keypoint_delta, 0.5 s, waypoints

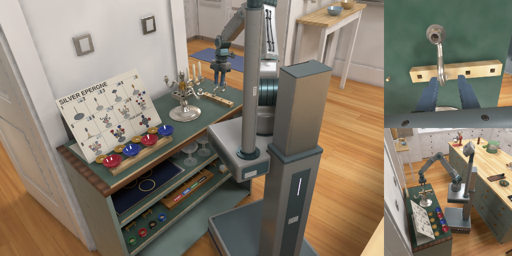R 100 729 1527, -12 99 -12, 70 0 -71, 30. Base. Camera 839, -4 55 83, 100 7 0

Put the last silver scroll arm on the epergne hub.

R490533506499499500499500500
